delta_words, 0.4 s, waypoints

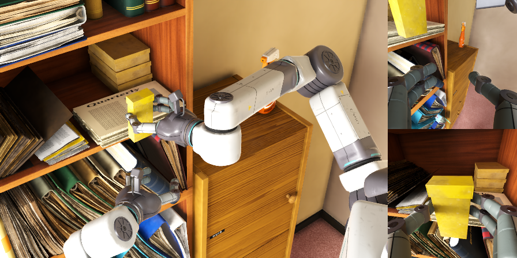R -112 691 968, -72 15 68, 68 -1 73, 48, tips 0 -33 145, 12 32 147, -12 32 147. L -74 806 864, 33 26 91, 94 0 -34, 49, tips 0 34 146, 12 -32 147, -12 -32 147. Camera 2281, 0 61 79, 100 0 0

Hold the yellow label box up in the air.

R right 48 down 46 away 11 tipnear 2 ccw 18 tipright 2 close 15t500515497i500488498m500487497 L right 12 away 37 ccw 1 open 1t500500500i500500500m500500500
